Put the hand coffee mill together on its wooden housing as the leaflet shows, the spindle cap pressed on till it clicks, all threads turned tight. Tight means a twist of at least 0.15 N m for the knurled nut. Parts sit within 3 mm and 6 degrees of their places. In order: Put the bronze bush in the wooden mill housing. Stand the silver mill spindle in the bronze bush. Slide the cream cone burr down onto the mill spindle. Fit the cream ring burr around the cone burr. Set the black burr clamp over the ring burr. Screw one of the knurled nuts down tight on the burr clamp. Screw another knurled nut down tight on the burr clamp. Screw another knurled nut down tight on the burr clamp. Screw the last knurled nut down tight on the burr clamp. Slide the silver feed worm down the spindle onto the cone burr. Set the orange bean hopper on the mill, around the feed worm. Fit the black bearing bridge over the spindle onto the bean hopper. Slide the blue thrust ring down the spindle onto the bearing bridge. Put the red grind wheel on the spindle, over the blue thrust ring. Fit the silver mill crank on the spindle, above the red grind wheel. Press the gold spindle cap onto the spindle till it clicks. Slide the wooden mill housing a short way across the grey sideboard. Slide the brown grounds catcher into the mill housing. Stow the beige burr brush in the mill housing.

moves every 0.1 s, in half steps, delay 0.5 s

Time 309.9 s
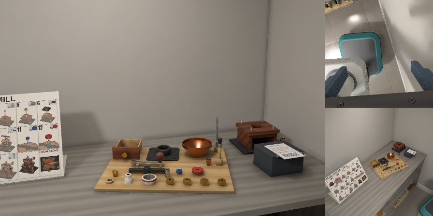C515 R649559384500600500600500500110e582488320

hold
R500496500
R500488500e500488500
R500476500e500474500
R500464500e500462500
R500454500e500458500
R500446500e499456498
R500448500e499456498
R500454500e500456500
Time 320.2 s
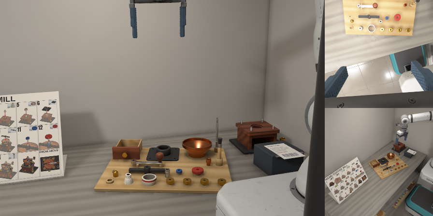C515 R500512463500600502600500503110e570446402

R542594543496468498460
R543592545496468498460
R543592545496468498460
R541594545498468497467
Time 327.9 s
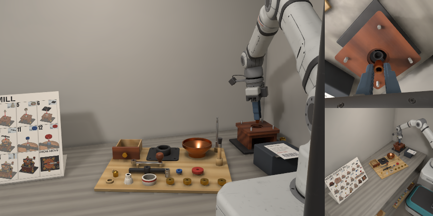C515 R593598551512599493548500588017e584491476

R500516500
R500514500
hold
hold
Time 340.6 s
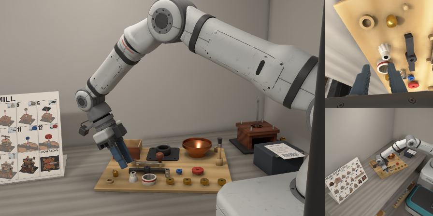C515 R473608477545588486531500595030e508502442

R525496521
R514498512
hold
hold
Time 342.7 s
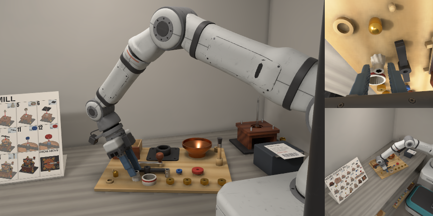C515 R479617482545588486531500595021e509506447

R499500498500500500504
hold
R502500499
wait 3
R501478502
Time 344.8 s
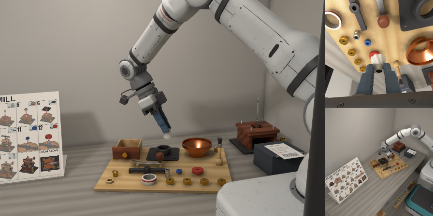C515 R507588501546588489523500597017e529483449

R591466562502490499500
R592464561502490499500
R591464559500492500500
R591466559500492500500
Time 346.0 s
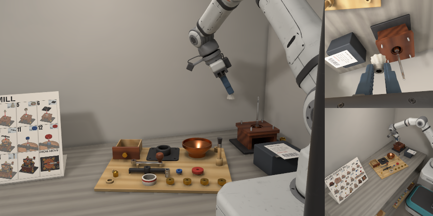C515 R566566539547588497505500600017e561474459

R531514512
hold
R503502500
hold
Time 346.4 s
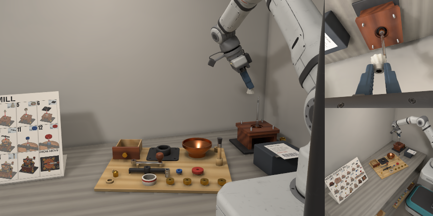C515 R586565549547589499501500600017e570477464

hold
R500510497500498500500
R500520497500496500500
R500524500
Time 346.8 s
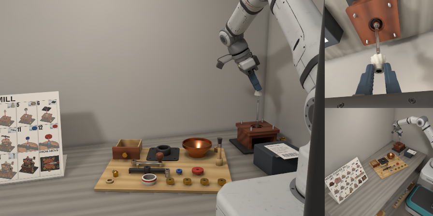C515 R592568552547588500501500600017e574479467

R500526500
R500526500
R500528500
R500536500
R500548500
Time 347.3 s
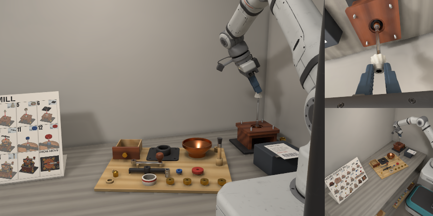C515 R592570552547588501499500600017e574479467

R500558500
R500562500
R499558498
R500546500
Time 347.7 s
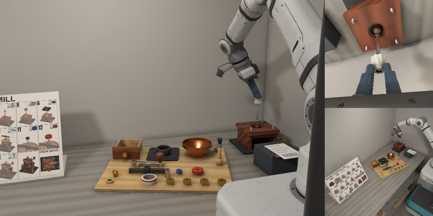C515 R592576552547588501499500600017e574482469

R502532499
R502524499
R499522498
R500520500
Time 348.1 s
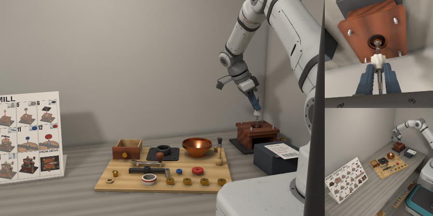C515 R592589552547588500499500600017e573487472

R500516500
R500512500
R500508500
hold
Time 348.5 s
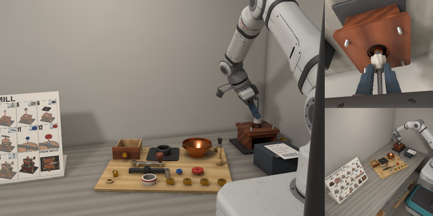C515 R592597551547588501499500600017e573491475

hold
R499504498500500500521
hold
hold
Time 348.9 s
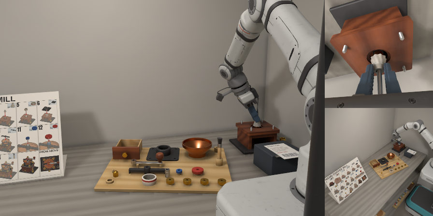C515 R593599552547588501499500600017e573492476

R500504500
hold
hold
R500492500
R500480500
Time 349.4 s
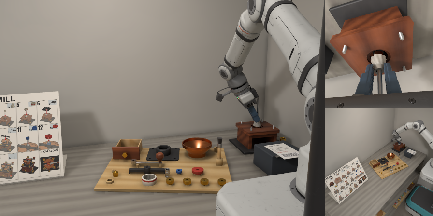C515 R592599551547588501499500600022e572492476

R493472498
R482474493
R463476483
R437472469
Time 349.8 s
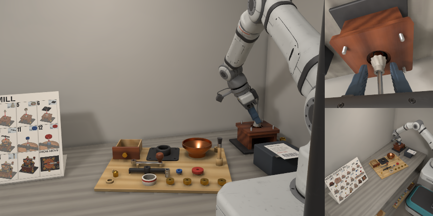C515 R592599552547588501499500600038e573492476

R419474455500500500519
R411482447
R409492441
R409498438498502501500
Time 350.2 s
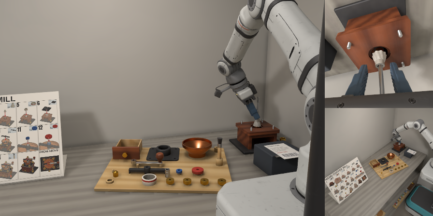C515 R588594550547588501499500600038e571489474

R411502434
R413508433
R416512433500502500500
R414514431
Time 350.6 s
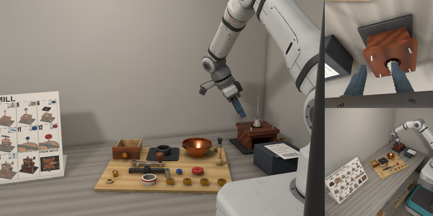C515 R570590540547588501499499600051e562482467

R414516431498502501500
R414514431498502501500
R416514430
R416514433
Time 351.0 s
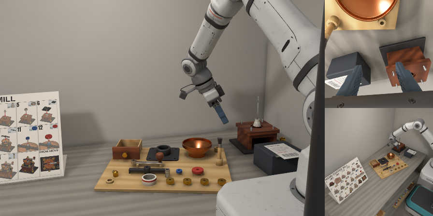C515 R552591526547588501500499600057e552479460

R416516433498502501500
R416516430
R416516430
R416516430
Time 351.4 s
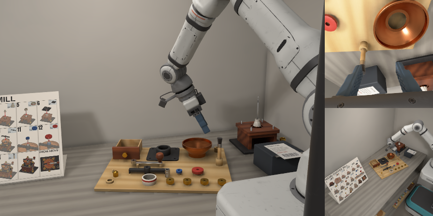C515 R536594513547588500501500600057e544478456

R414516431498502501500
R416516433
R420524435500502500500
R425536439
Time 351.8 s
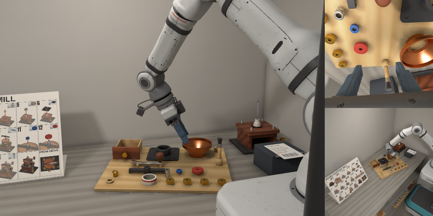C515 R517597499547588499502500600057e534480449

R443540453
R467540472
R487528490
R496514498
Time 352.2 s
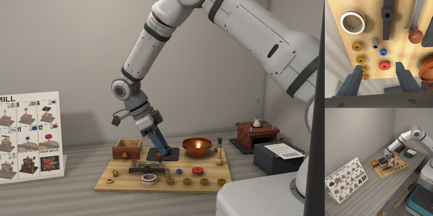C515 R497602483548588499503500600057e520484441

hold
hold
hold
hold
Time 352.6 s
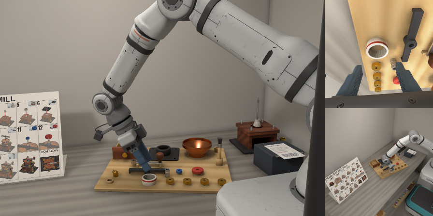C515 R489609476548588499503500600057e514490439

R500512500
R503528500
R503538500
R500538500
R500530500
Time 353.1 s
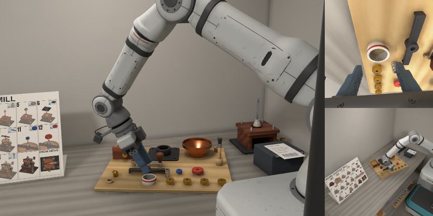C515 R489610476547588499503500600057e513491439

R502522499
R500512500
hold
R500500500
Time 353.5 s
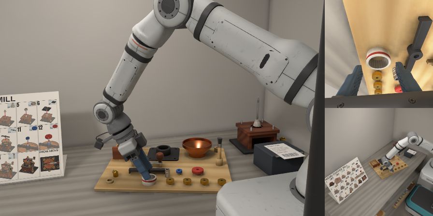C515 R489616476547588498503500600057e512494440

R502498499500500500481
hold
hold
R500500500
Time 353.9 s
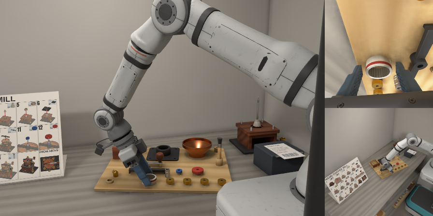C515 R489620476547588499503500600057e510497441

hold
hold
hold
R500500500500500500493
R500500500500500500504
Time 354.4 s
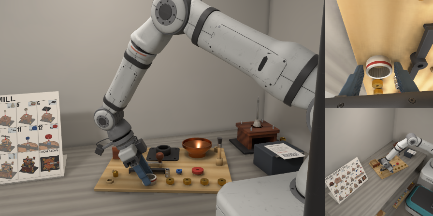C515 R489620476547588499503500600047e510497441

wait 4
R500480500
R505458504
R523436518
R544426532
R562430546500502500500
R574440552
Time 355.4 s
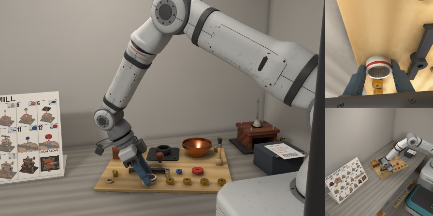C515 R489620476548588498503500600044e510497441

R580450558
R582456561
R584458563
R584458563
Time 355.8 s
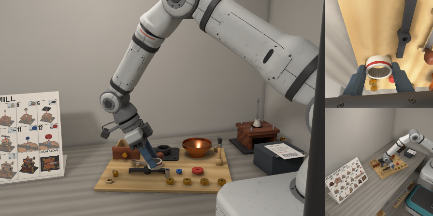C515 R495606481547588498503500600044e517489441

R582460561
R582460561
R582460561
R585460561
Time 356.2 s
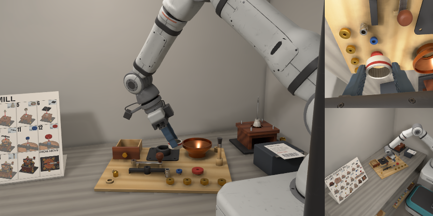C515 R515595495547588498504500600044e532478446

R584460563502502499500
R582460561
R582460561
R582458561
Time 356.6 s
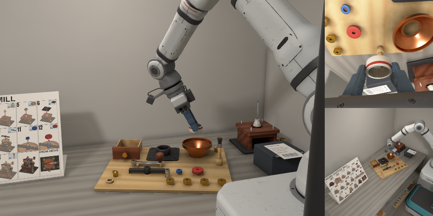C515 R532586508547588498504500600044e543474450

R582458561
R584460563
R585460561
R585462561
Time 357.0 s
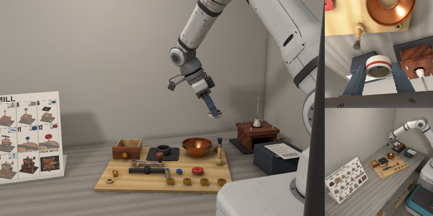C515 R550578521547588498505500600044e554472453

R584466563
R584474563500502500500
R581492559
R574512552
